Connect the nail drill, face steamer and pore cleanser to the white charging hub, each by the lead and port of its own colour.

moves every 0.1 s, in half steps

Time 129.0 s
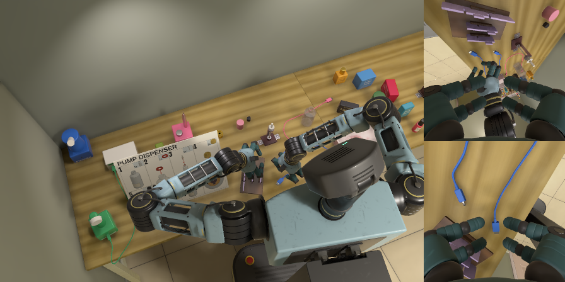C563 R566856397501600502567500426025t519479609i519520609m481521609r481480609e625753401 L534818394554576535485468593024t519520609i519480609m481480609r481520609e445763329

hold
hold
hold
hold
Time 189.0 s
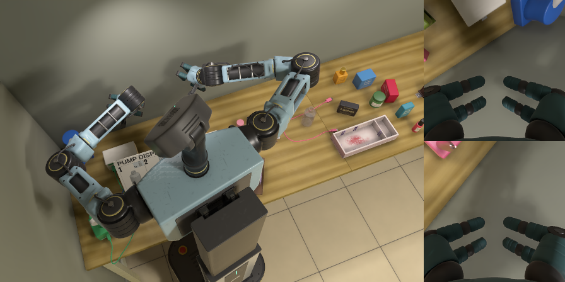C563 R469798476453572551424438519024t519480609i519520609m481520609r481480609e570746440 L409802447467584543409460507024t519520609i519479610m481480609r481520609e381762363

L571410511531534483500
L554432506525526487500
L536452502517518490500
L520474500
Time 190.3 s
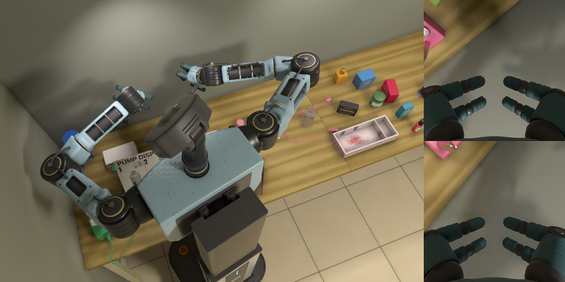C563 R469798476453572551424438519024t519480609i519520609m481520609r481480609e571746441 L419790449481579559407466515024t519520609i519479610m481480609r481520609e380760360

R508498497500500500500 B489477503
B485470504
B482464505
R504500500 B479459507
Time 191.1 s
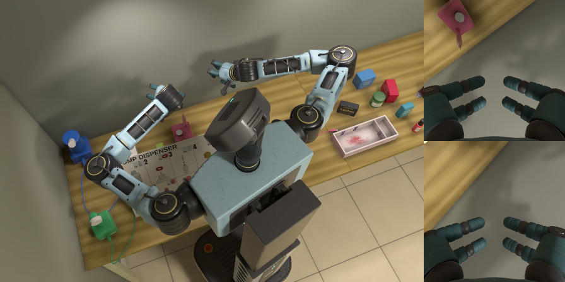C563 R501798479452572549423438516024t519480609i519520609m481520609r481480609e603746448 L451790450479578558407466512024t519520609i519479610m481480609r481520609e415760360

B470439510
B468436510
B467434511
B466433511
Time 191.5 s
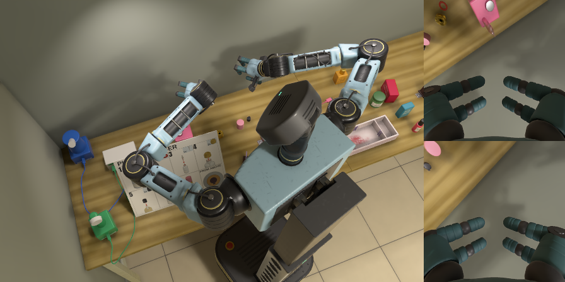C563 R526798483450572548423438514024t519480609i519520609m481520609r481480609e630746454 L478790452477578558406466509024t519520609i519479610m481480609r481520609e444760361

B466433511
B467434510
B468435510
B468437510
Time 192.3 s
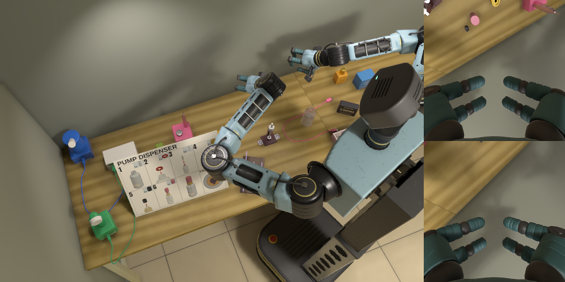C563 R576798492447572545422438509024t519480609i519520609m481520609r481480609e680746470 L530790459473578556406466504024t519520609i519479610m481480609r481520609e501760366

B478456507
B481461507
L497500497 B483466506
B486473504
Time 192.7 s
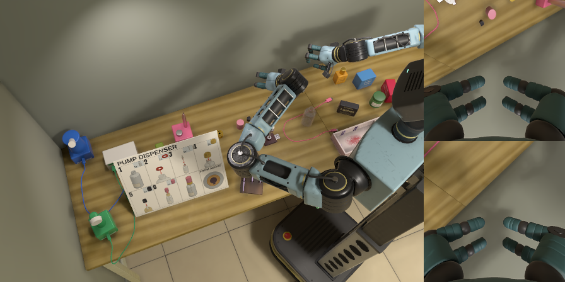C563 R592798495446572544422438507024t519480609i519520609m481520609r481480609e696746475 L546790461472578556406466502024t519520609i519479610m481480609r481520609e519760368

B490480503
B493486502
R495498496 B496492501
hold
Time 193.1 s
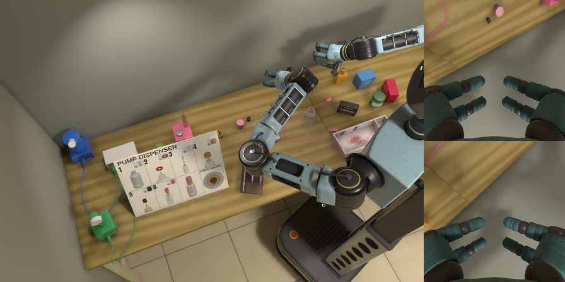C563 R598798497446572543422438507024t519480609i519520609m481520609r481480609e703746478 L552790463472578555406466501024t519520609i519479610m481480609r481520609e526760369

hold
hold
hold
hold
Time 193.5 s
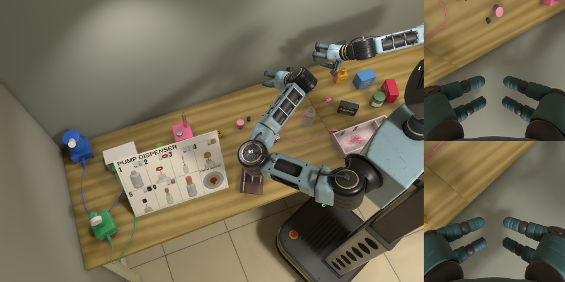C563 R598798497446572544422438507024t519480609i519520609m481520609r481480609e703746477 L552790463472578555406466501024t519520609i519479610m481480609r481520609e526760369

R506506496496504498500
R508516492493508497500
R512536488486516492500
R520558483477524488500
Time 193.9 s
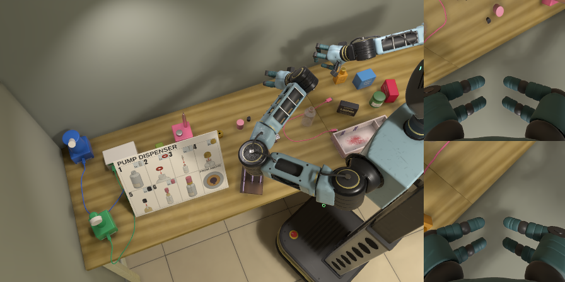C563 R599800496448574543422439510024t519480609i519520609m481520609r481480609e703746478 L552790463472578555406466501024t519520609i519479610m481480609r481520609e526760369

R528582479468534482500
R538602477461540479500
R544618477456546477500
R548626479453548478500
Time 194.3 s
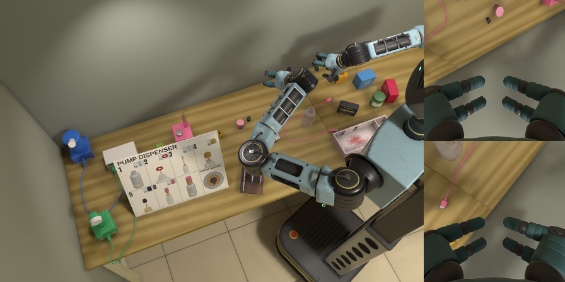C563 R605815493465586536421452538024t519480609i519520609m481520609r481480609e698750479 L552790463472578555406466501024t519520609i519479610m481480609r481520609e526760369

R549630482453550478500e466528509
R548630483452550480500e462530508
R549628486454550481500
R549626486456550481500
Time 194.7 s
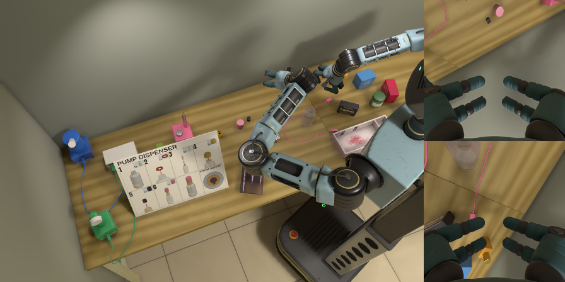C563 R613836491483597519431475568024t519480609i519520609m481520609r481480609e693754481 L552790463472578555406466501024t519520609i519479610m481480609r481520609e526760369

R544614488462544482500
R539596490468538484500
R527570492474528489500
R520548493483518493500
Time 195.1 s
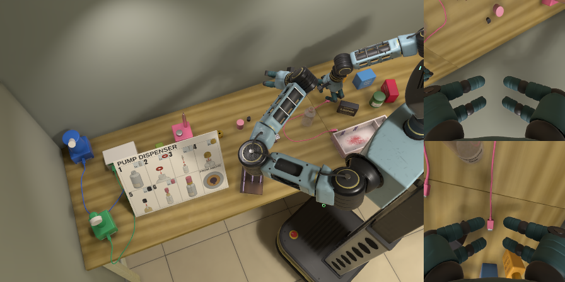C563 R619853489494600502447495585024t519480609i519520609m481520609r481480609e689760480 L552790463472578555406466501024t519520609i519479610m481480609r481520609e526760369

R510526496491510496500
R506512496
hold
hold
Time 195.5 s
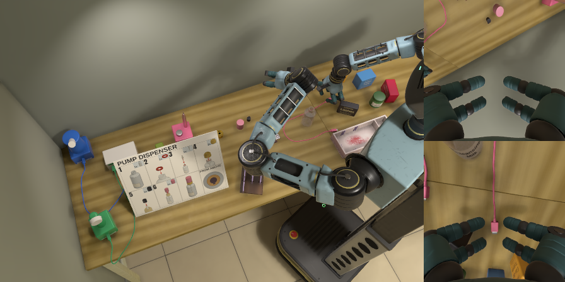C563 R621857489496600498451500587024t519480609i519520609m481520609r481480609e688762480 L552790463472578555406466501024t519520609i519479610m481480609r481520609e526760369

hold
R499504497498508499500
R496514498496514498500
R494534498494518498500
R494554498494518498500
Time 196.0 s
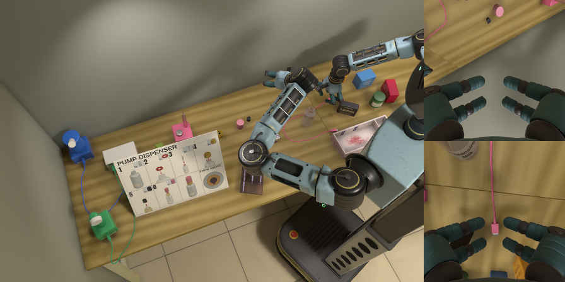C563 R620858489497600497455501589024t519480609i519520609m481520609r481480609e686763480 L552790463472578555406466501024t519520609i519479610m481480609r481520609e526760369

R495558496496514498500
R497554497e471524496
R499542497
R502532496
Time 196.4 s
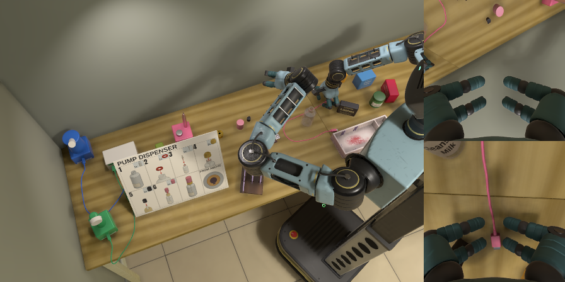C563 R619868488497600495461504592024t519480609i519520609m481520609r481480609e682767479 L552790463472578555406466501024t519520609i519479610m481480609r481520609e526760369

R501520498
hold
hold
hold
Rt500505500i500495500m500495501r500505500
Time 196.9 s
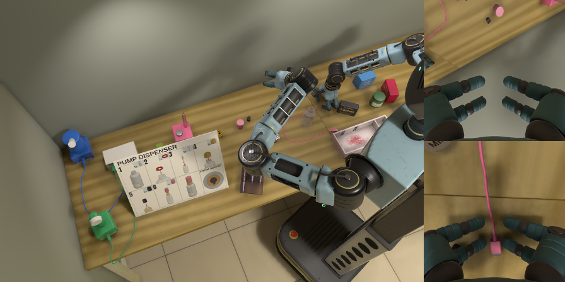C563 R620870489497600495461504592024t519480609i519520609m481520609r481480609e681769479 L552790463472578555406466501024t519520609i519479610m481480609r481520609e526760369

hold
Rt500505500i500495500r500505500
Rt500505500i500495500m500495500r500505500
Rt500505500i500495500m500500501r500501500
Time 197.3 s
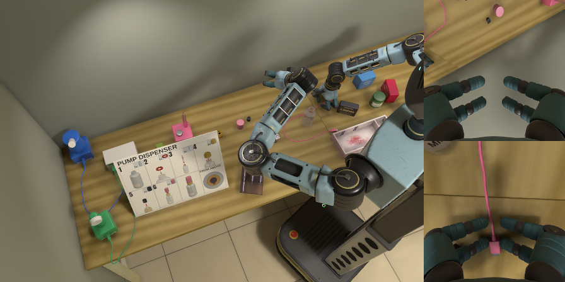C563 R619870489497600495461504592013t519485609i519515609m481515609r481484610e681769479 L552790463472578555406466501024t519520609i519479610m481480609r481520609e526760369

Rt500505500i500495500m500501500
Rt500505500i500495500m500501500
Rt500505500i500495500r500500499
Rt500505500i500495500
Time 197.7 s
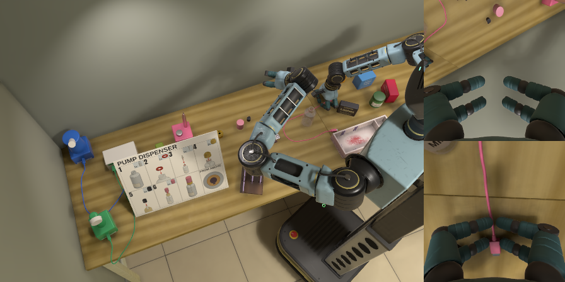C563 R620870488497600495461504592002t519491609i519509609m481516609r481484610e681769479 L552790463472578555406466501024t519520609i519479610m481480609r481520609e526760369

Rt500505500i500495500
Rt500505500i500495500
Rt500506500i500494500
Ri500494499
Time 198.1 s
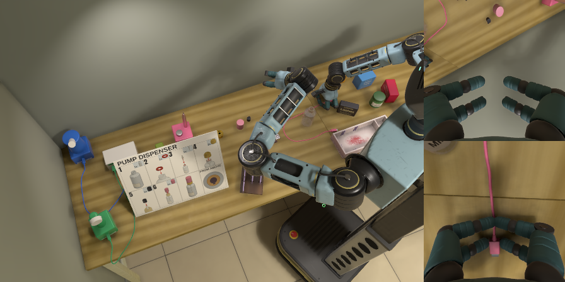C563 R620870488497600495461504592000t519495611i519507611m481516609r481484609e681769479 L552790463472578555406466501024t519520609i519479610m481480609r481520609e526760369

Rt500502498i500496497m500498500r500502499
Rt500504496i500493495m500495498r500505498
Rt500505495i500493494m500494497r500506497
hold
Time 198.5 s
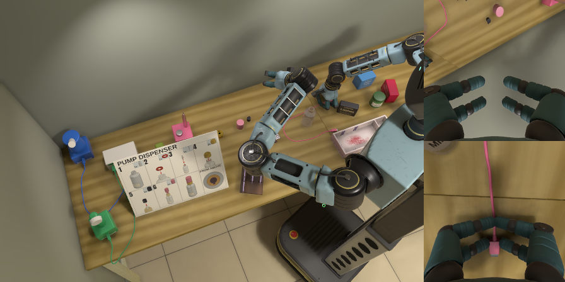C563 R620870489497600495461504592000t519495610i519506611m481514609r481485609e681769479 L552790463472578555406466501024t519520609i519479610m481480609r481520609e526760369

hold
R502494496m500496498
R501488498t500502497i500496496r500504498
R501480498t500498498i500500497m500495499r500505499
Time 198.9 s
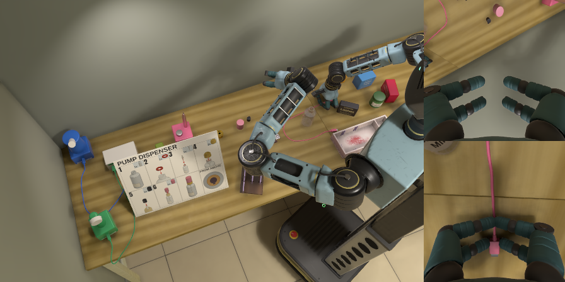C563 R620870488497600495461504592000t519495610i519507610m481514609r481486609e681768479 L552790463472578555406466501024t519520609i519479610m481480609r481520609e526760369

R501474498t500495499i500503498m500495500r500505500
R499460497i500503499m500495500
R499450497m500494499r500506499
R501448498m500493498r500507498
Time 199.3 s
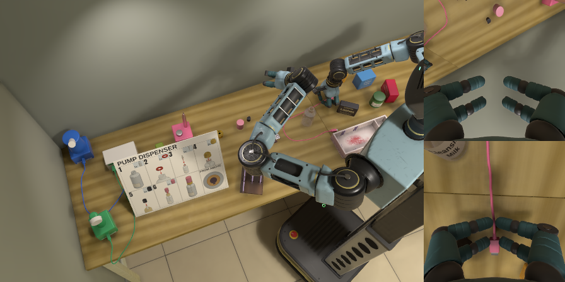C563 R620864489497600495461503592003t519491609i519509609m481514611r481486611e683766480 L552790463472578555406466501024t519520609i519479610m481480609r481520609e526760369

R501456498m500492497r500508497
Rm500491496
Rm500491495r500509495
R499494497m500490494r500510494
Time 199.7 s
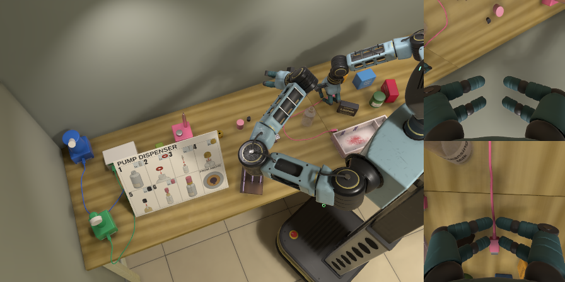C563 R620859489497600495461504592003t519490609i519510609m481514612r481486612e685764480 L552790463472578555406466501024t519520609i519479610m481480609r481520609e526760369

Rm500490493r500511493
Rm500489493
Rm500488492r500512492
Rm500488491r500513491 L500500496
R493496501503498499500m500487491 L505506489498504499500
R481492505503496497500m500487490r500514490 L510516481496508500500
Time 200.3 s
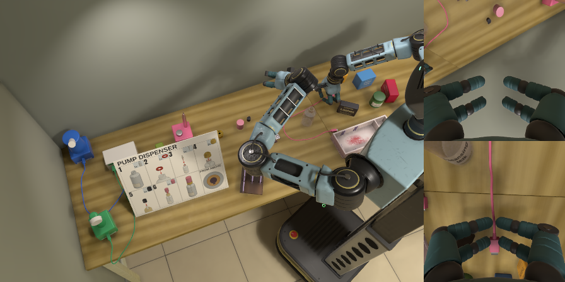C563 R619859489497600495461504592003t519490609i519510609m481514612r481486612e685764480 L552790462472579555406466502024t519520609i519479610m481480609r481520609e526760369

R459484511508490492500m500486489r500514489 L524534464491516501500
R437478517510486487500r500515489 L536552450486524503500
R411474521513480484500m500485488r500515488e392500504 L547576440481536503500
R389472520517476481500r500516488 L556594435474546504500i500501500r500499500
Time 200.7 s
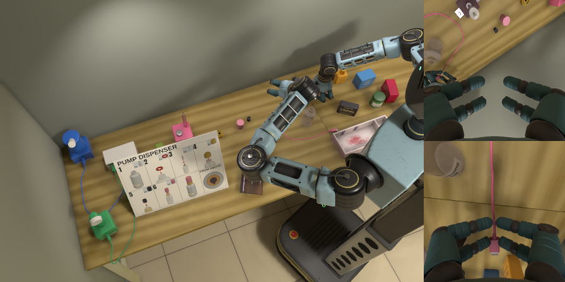C563 R609856492504600500454502589003t519490609i519510609m481513611r481487611e676764481 L558799455479582553408465518024t519520609i519479610m481480609r481520609e525763365

R374474510517476481500m500484487r500516487 L561610437468554504500t500497498i500504498m500504498r500496498
R370480495517478481500m500484486r500517486 L564618440463560506500t500499500i500501500m500501500r500499500
R379490479513482484500m500483486 L565622449460564507500t500497498i500505497m500505497r500495497
R395496471510486487500m500483485r500518485 L565626458457568508500t500500501i500501501m500500501r500500501
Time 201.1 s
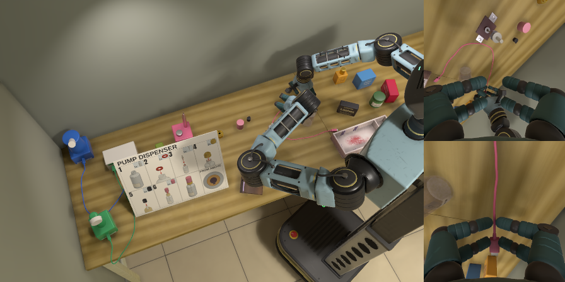C563 R590854492514599509444501583003t519490609i519510609m481513611r481487611e653765477 L568818446491591540421469552019t519518608i519482608m481483608r481517608e526767364

R421500471508490492500m500482485 L566628467457570510500e531522544
R447502477506494496500m500482484r500518484 L564630471455572509500i500499501
R469502485r500519483 L565630475455572509500
R486500492m500481483 L561626478457570510500r500501500
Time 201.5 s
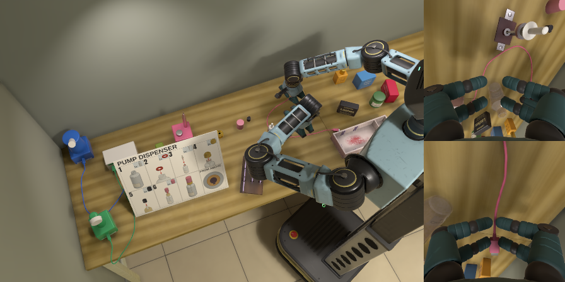C563 R581854489517598512441500581003t519490609i519510609m481513611r481487611e641767471 L579839442498598519449483584020t519518609i519482609m481482609r481517609e532771371

Rr500520483 L555612482461562510500
R501498498m500480482r500520482 L546596483468554508500
R503498499500500500500r500520481 L536570487476540505500
Rm500479481r500521481 L524548489483528504500
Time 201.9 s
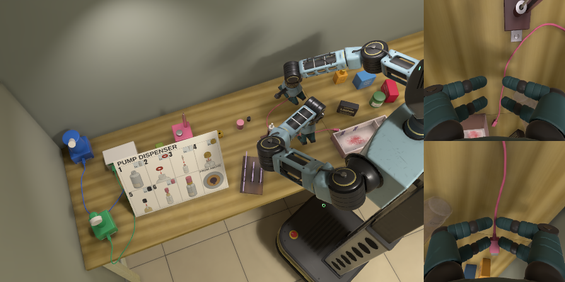C563 R580854489516598512441500581003t519490609i519510609m481513611r481487611e640768471 L586854439497600502475498597020t519518609i519482609m481482609r481518609e542776380

Rm500479480r500521480 L514526493
hold
Rm500478479r500522479
hold
Rm500478478r500522478
Rr500523478
Rm500477477r500523477
hold
Rm500477476r500524476
R503500499m500476475r500524475
hold
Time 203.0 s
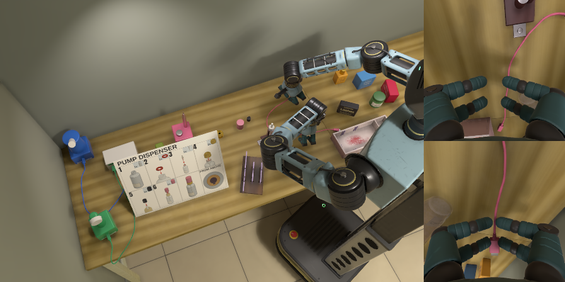C563 R581854489516598512441500581003t519490609i519510609m481513611r481487611e640768471 L587857439496600499480500598020t519518609i519482609m481482609r481518609e545777382

hold
Rm500476474r500524474
hold
L499502502500502500500t500499499i500502499m500502499r500498499
L495510507t500497498i500504498m500504498r500496498
L489522517500504500500t500499499i500501499m500501499r500499499
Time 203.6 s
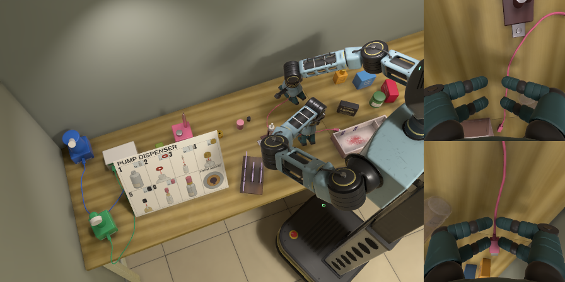C563 R581854489516598512441500581003t519490609i519510609m481513611r481487611e640768471 L586857439496600499480500598016t519517608i519484608m481484608r481516608e545777382

L479534530500506500500t500498499i500503498m500503498r500497498
L476542536500506500500t500500501i500499501m500499501r500501501
L480544533502506501500t500499500i500502500m500502500r500498500
L484540523t500498499i500504499m500504499r500496499
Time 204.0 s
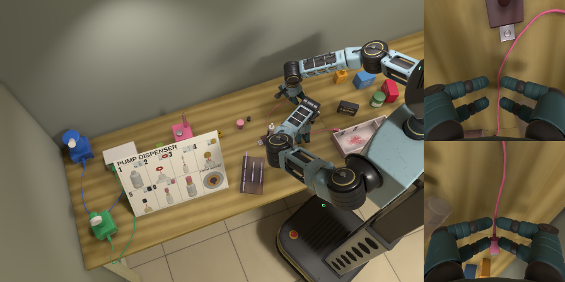C563 R581854489516598512441500581003t519490609i519510609m481513611r481487611e640768471 L583864445496600499484501599015t519516608i519485608m481485608r481515608e549779384

L490536513502504501500t500496498i500506497m500506497r500494497
L495532507t500500501i500500501m500500501r500500501
L497528501t500501502i500497502
L500520500m500496503
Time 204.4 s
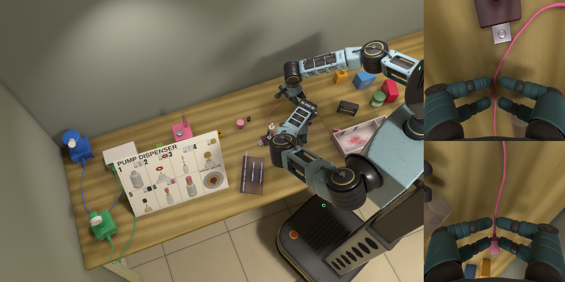C563 R581854489516598512441500581003t519490609i519510609m481513611r481487611e640768471 L582869446496600499485500599012t519515609i519486608m481487608r481513608e552781385

L501512498
Lm500499501r500501501
hold
Lt500495500i500505500m500505500r500495500
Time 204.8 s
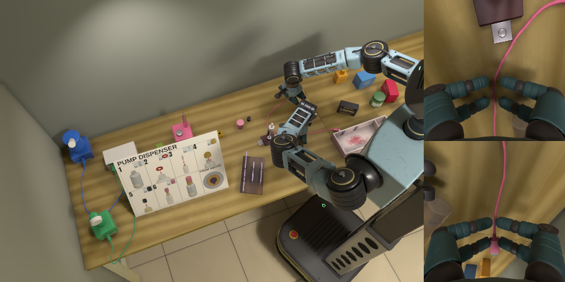C563 R581854489516598512441500581003t519490609i519510609m481513611r481487611e640768471 L582870446496600499485500599014t519515609i519485609m481485609r481514609e553782385

Lr500495500
Lt500495500m500505500r500495500
Lt500495500i500505500m500505500r500495500
Lt500495500i500505500m500505500r500495500
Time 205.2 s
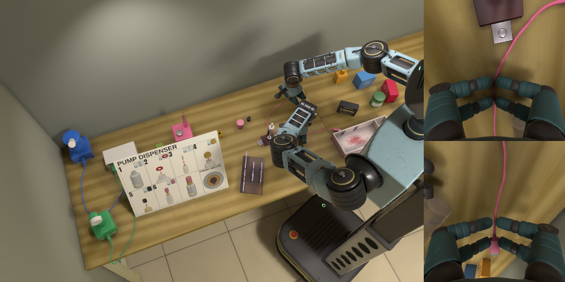C563 R581854489516598512441500581003t519490609i519510609m481513611r481487611e640768471 L582870446496600499485500599002t519509609i519491609m481491609r481508609e553782385

Lt500495500i500505500m500505500r500495500
Lt500499500i500501500m500501500r500499500
Lt500498498i500503498m500503498r500497498
Lt500496497i500506496m500506496r500494496
Lt500495496i500507495m500507495r500493495
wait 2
R496498490500498500500 L502500486500502500500
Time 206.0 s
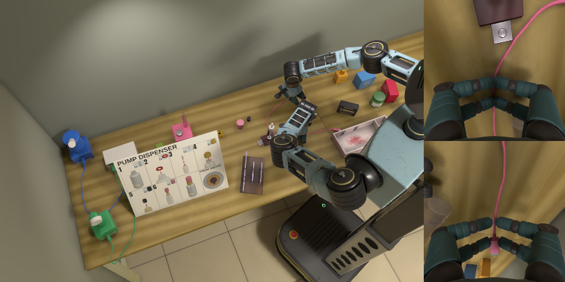C563 R581854489516598512441500581003t519490609i519510609m481513611r481487611e640768471 L582870446496600499485500599000t519505608i519494608m481494609r481506609e553782385

R489498480500494500500 L504500471500504500500
R482498471500492500500 L502498453500506500500
R478498465500490500500 L502498440500508500500
R476498459500488500500e476498485 L498498432500508500500
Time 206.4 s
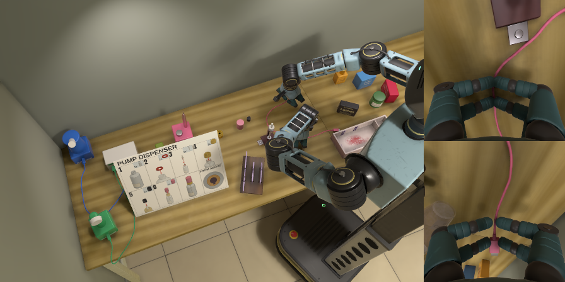C563 R578854486516598513438500579003t519490609i519510609m481513611r481487611e639768470 L582870441496600500488500599000t519505608i519494608m481494609r481506609e549782382

R476498459500488500500 L495500429500508500500
R476498459500488500500 L488500430
R475498461500490500500 L484500430
R479498463500490500500 L479500432
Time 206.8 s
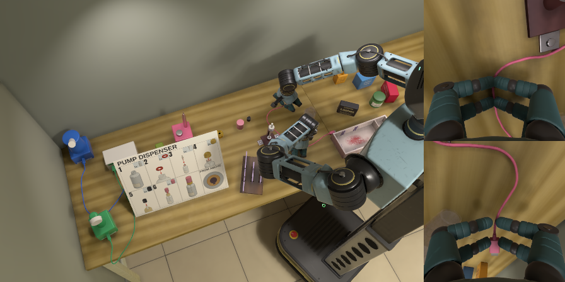C563 R574854479515598514433500574003t519490609i519510609m481513611r481487611e635768467 L580870429495600500491499600000t519505608i519494608m481494609r481506609e542781375

R481498468500490500500 L476498433
R488498477 L473500434
L471500436
L471500436
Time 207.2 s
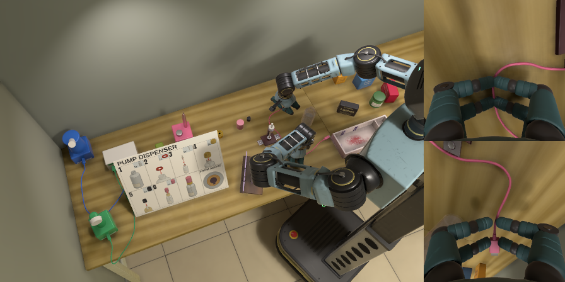C563 R572854475515598514430500572003t519490609i519510609m481513611r481487611e633768466 L576870419496600500491499600000t519505608i519494608m481494609r481506609e535780368

L472498438
L477500442
L479500452
L487500469t500500499i500502498m500503497r500497497
